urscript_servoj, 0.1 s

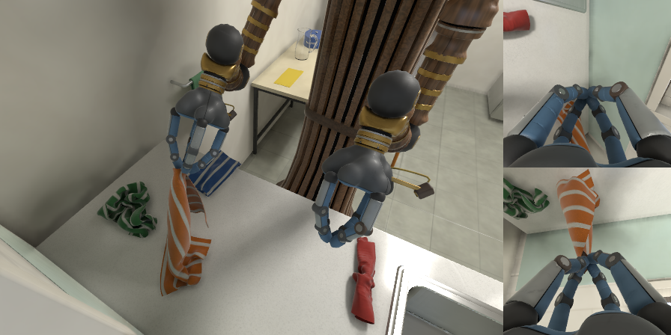R joints 41 25 -64 125 8 -95 -13, 708 -120 1254, 66 8 -74, 51 68 53, 0, tips 0 -7 178, 14 -1 180, 0 13 180, -13 -2 181. L joints 16 6 -22 133 -8 -97 -124, 657 233 1242, 66 9 -74, 42 77 47, 8, tips 0 15 177, 9 1 176, 0 -13 177, -10 0 176. Torso joints 636. Camera 936 250 1701, -53 -40 -75, -61 79 0
servoj([0.7242, 0.4306, -1.1170, 2.1850, 0.1391, -1.6624, -0.2253]) # right
rq_move(255) # right
set_thumb([0.000, -0.007, 0.178]) # right
set_index([0.014, -0.001, 0.180]) # right
set_middle([0.000, 0.013, 0.180]) # right
set_ring([-0.013, -0.002, 0.181]) # right
servoj([0.2721, 0.0984, -0.3772, 2.3242, -0.1354, -1.6963, -2.1649]) # left
rq_move(245) # left
set_thumb([0.000, 0.015, 0.177]) # left
set_index([0.009, 0.001, 0.176]) # left
set_middle([0.000, -0.013, 0.177]) # left
set_ring([-0.010, 0.000, 0.176]) # left
set_torso([0.636])

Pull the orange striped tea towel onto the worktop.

set_thumb([0.000, 0.007, 0.170]) # right
set_index([-0.011, 0.000, 0.164]) # right
set_middle([0.000, -0.011, 0.164]) # right
set_ring([0.013, 0.000, 0.164]) # right
rq_move(255) # left
set_thumb([0.000, 0.012, 0.175]) # left
set_index([0.004, 0.001, 0.173]) # left
set_middle([-0.001, -0.006, 0.173]) # left
set_ring([-0.005, -0.001, 0.173]) # left
